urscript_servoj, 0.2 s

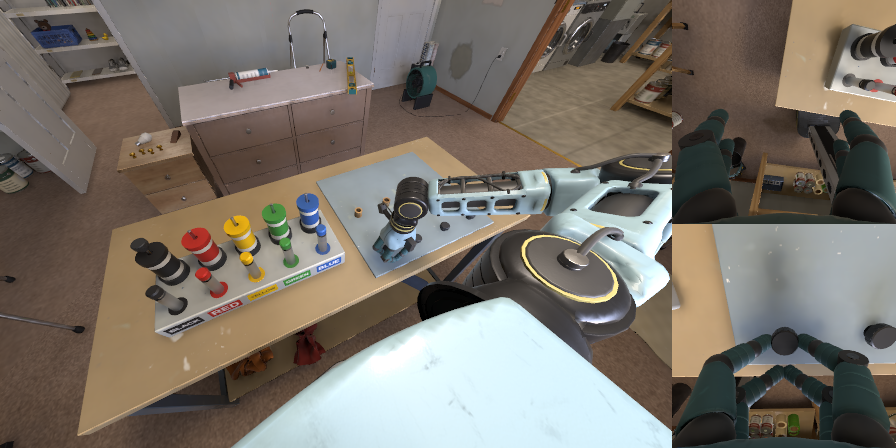R joints 84 100 -113 135 69 -70 138, 286 -359 42, 0 -1 -100, -17 -99 1, 22, tips 18 -18 130, 19 20 131, -19 6 126, -19 -6 126. L joints -16 130 20 98 -52 85 -71, 442 361 323, 0 0 -100, 0 -100 0, 112, tips 19 66 131, 19 -66 131, -19 -66 131, -19 66 131. Torso joints 717. Base. Head -35 52. Camera 114 -44 591, 50 -36 -79, -58 -81 0
servoj([1.4747, 1.7475, -1.9678, 2.3576, 1.2118, -1.2220, 2.4160]) # right
rq_move(205) # right
set_thumb([0.018, -0.018, 0.130]) # right
set_index([0.019, 0.020, 0.131]) # right
set_middle([-0.019, 0.006, 0.126]) # right
set_ring([-0.019, -0.006, 0.126]) # right
servoj([-0.2757, 2.2697, 0.3479, 1.7132, -0.9078, 1.4783, -1.2379]) # left
rq_move(0) # left
set_thumb([0.019, 0.066, 0.131]) # left
set_index([0.019, -0.066, 0.131]) # left
set_middle([-0.019, -0.066, 0.131]) # left
set_ring([-0.019, 0.066, 0.131]) # left
set_torso([0.717])
set_base([0.000, 0.000, 0.0000])
set_head([-0.6192, 0.9062])

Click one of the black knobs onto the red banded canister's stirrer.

servoj([1.5489, 1.7531, -1.8386, 2.4147, 1.3467, -1.3822, 2.4274]) # right
rq_move(239) # right
set_thumb([0.018, -0.002, 0.125]) # right
set_index([0.019, -0.004, 0.121]) # right
set_middle([-0.019, -0.002, 0.122]) # right
set_ring([-0.019, 0.001, 0.122]) # right
servoj([-0.2770, 2.2699, 0.3482, 1.7121, -0.9077, 1.4780, -1.2386]) # left
set_base([0.000, 0.000, -0.0001])
